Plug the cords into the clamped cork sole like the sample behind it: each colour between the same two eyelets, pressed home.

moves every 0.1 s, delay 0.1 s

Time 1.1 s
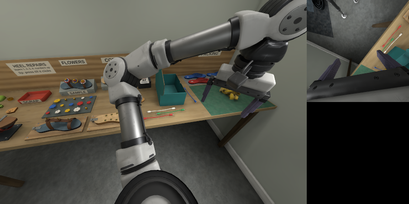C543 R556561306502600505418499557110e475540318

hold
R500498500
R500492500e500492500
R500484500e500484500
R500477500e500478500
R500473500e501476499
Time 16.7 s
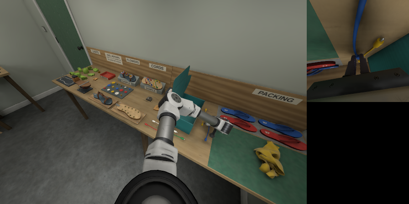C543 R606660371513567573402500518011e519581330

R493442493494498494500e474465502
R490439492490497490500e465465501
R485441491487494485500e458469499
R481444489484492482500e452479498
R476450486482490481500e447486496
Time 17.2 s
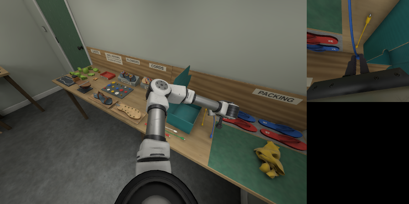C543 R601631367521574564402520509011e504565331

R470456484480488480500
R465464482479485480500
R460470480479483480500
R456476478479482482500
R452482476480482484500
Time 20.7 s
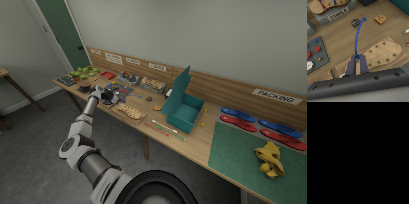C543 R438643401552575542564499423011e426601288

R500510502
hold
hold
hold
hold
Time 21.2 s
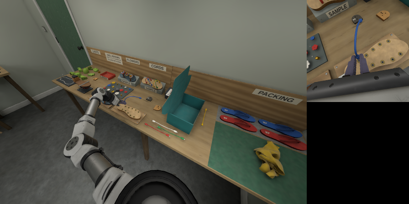C543 R438647402551575542564499423011e428603290

hold
hold
hold
hold
R498505500
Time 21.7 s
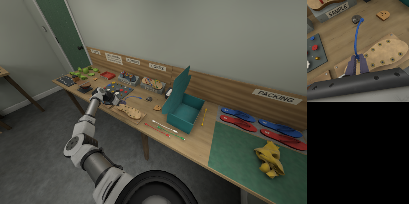C543 R438647402551575542564499423011e428603290

R496510500
R497511500
R498508500
hold
hold
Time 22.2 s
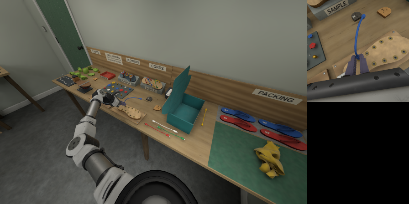C543 R437651402552575542564499423011e428604290

hold
hold
hold
hold
R499502500
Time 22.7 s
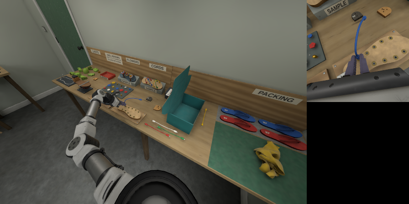C543 R437651402551575542564499423011e428604290

R499504500
R500507500
R500507500
R500507499
R500506499
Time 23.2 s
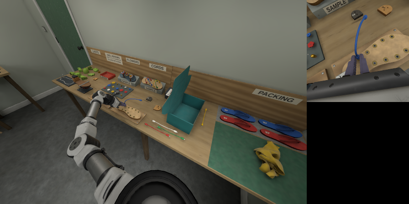C543 R436653402552575542564500423011e429605291

R500506500500500500500
R500505500
hold
hold
R500507500
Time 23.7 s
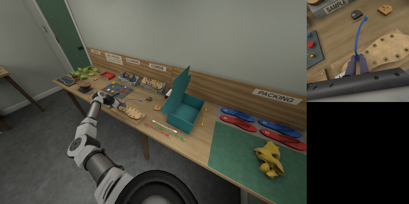C543 R436654402552574543564500423011e429606290

R501510500
R501512500
R501513500
R501513500
hold
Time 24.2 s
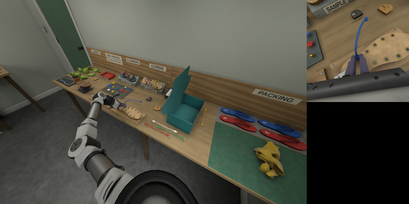C543 R436655402552573543564500423011e429607290

R500505500
R500502500
R501501500
hold
hold
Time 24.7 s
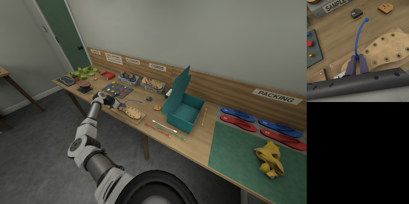C543 R436655402552574543564500423011e429606290

hold
hold
hold
hold
hold
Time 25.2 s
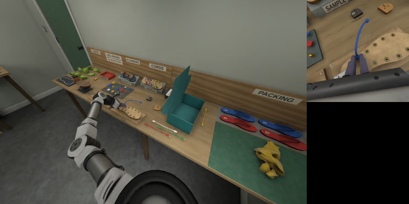C543 R436655402551574543564500423011e429606290

hold
hold
hold
hold
hold
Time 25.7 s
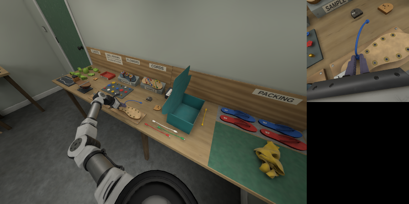C543 R436655402551574543564500423011e429606290

hold
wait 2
R500501500500500500510
R500501500500500500508
hold
hold
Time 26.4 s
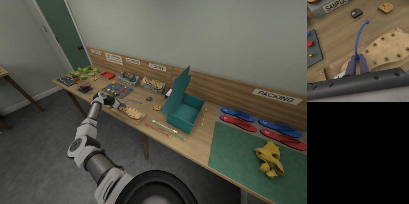C543 R436655402551574543564500423017e429606290

R499497499
R495489496
R491481493501503502500
R489474491506513508500
R491472492511522515500
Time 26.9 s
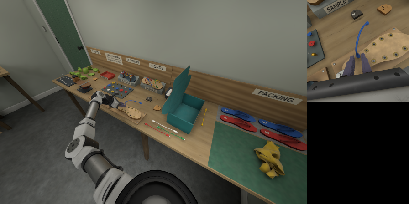C543 R435652401551575542563501422019e427605289

R495475496514529519500
R502482500515534521500
R508488503515536521500
R512492504515536520500
R514495505515537519500
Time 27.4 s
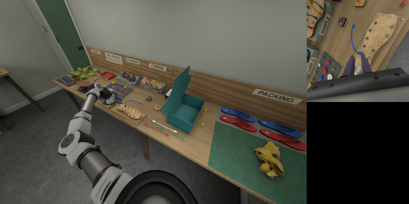C543 R434641399546581536511534407019e426597290

R514497505514538519500
R514498505513538519500
R515499505513539518500
R515500505512539517500
R514500506511540516500
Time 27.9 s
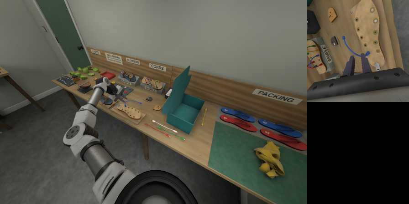C543 R441639402538588528440547435019e430593296

R514500506510540515500
R515500506510541515500
R515500505509541514500
R514499505508542513500
R514500505507542512500
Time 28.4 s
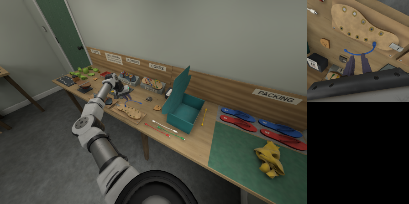C543 R449639405530593519405531501019e435589304

R515500506507542512500
R515500506506543511500
R515500505505543510500
R515500506504542509500
R516501506503539508500
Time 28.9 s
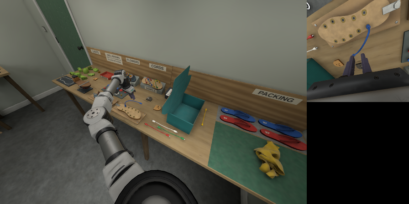C543 R456639407522597510429509570019e444585312

R519503507502533506500
R519505506501524504500
R513507504501512502500
R505507502
R500505501500500500500
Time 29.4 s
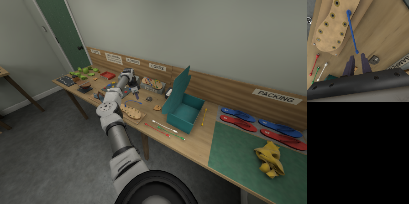C543 R465640410516599504471501596019e453584318

hold
hold
hold
hold
R503506499500501500510
R505513498
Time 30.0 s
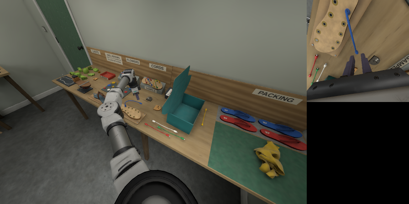C543 R465642411516599504471501596019e453584318

R507521498499501500500
R507524499498501501500
R507524500
R506521500499501500500
R504515500
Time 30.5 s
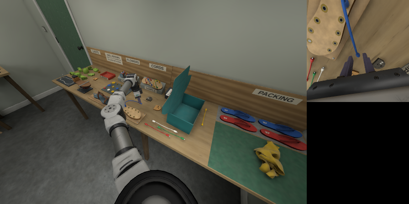C543 R468652410515599502473502596029e455589319

R503509500
R501504500
hold
hold
hold
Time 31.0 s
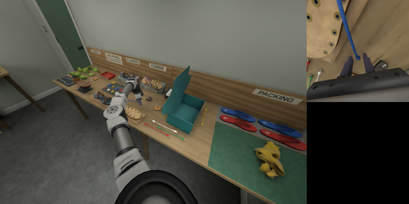C543 R469656410515599501474503596029e456591320

hold
R500500500500500500470
hold
hold
hold
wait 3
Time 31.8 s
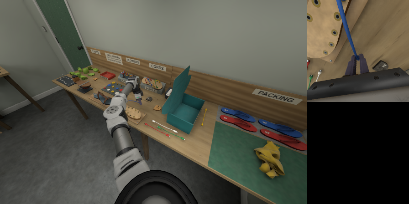C543 R469656410515599501474503596011e456591320

hold
R500496500
R498488498501500501500
R493480493502503507500
R485476485504508516500e472485483
R479479478505513525500
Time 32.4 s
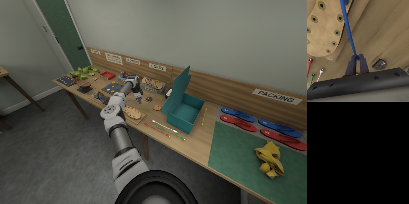C543 R468652409512599502475500597011e453589318

R475487473505516530500
R474495471504519532500
R474498471502520532500
R474499472500521532500
R474500472498521530500
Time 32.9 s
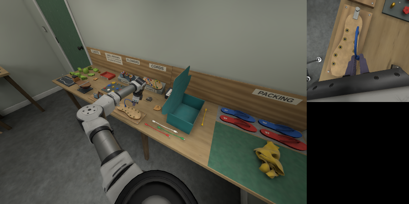C543 R456646396464592514508488599011e438579307

R477505474497517524500
R481512479497510515500
R487515487498504507500
R494513494
R499507499
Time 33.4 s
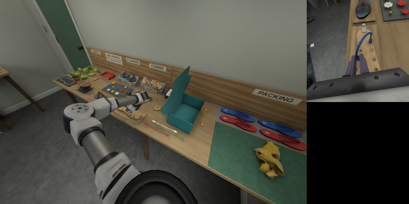C543 R445650384438575524535500594011e434573302

hold
hold
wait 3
R501503500
R501506499
R501508499
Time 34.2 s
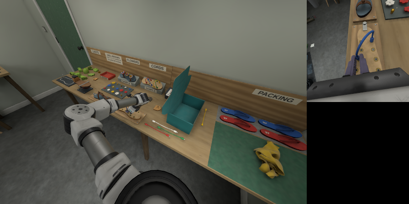C543 R445652384438575523535500594011e434574302

R500507500
R500506500e499506499
R500506500e498507498
R500506500
hold
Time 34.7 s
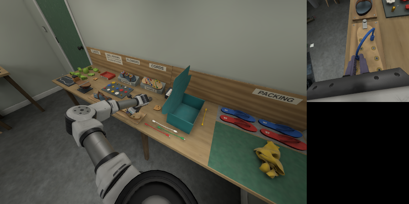C543 R445654384437574524535499594011e434576303

hold
R500507500
R500510500
R500511500
R500513500
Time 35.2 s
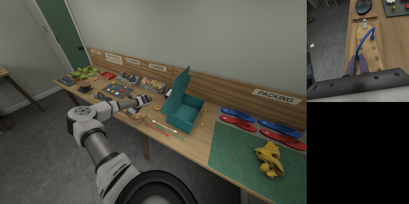C543 R445655384437574524535500594011e434577303

R500511500
hold
R500505500
R500502500
R500501500
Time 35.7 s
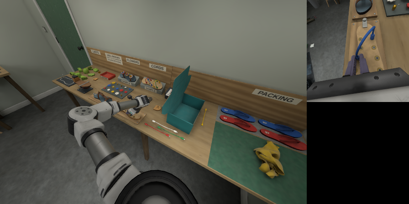C543 R445656384437574524535500594011e434577303

hold
hold
R500501500500500499516
hold
hold
hold
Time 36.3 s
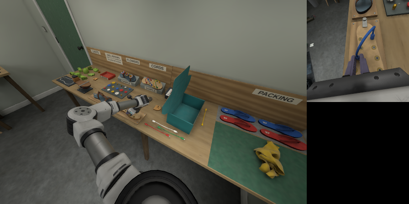C543 R445656384438575523535500594019e434577303

R500500499500500500500
hold
R503496499
R507489498
R513484493500500498500
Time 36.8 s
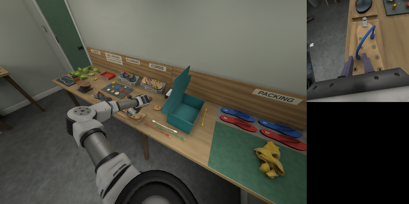C543 R446655383438575523535500594027e434576303

R518485485500500494500
R525490476499500485500
R531493469498500475500
R535492466498500468500e471510460
R537490465498500466500e471519456
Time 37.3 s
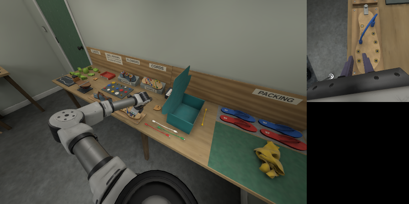C543 R458649373459588523534492594027e428573295

R539488466497500466500
R542487466496501467500
R545491465495501468500
R547494466494500470500
R549500468491499472500
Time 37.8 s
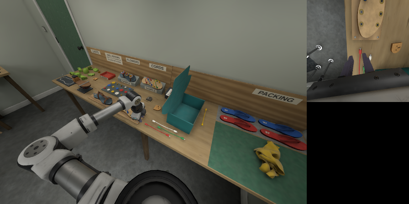C543 R479643355514597518526479594027e417584276

R551506470488498473500
R550512474486498472500
R547514478485498470500
R546512482485498469500e515556490
R547506484486499470500e519554492
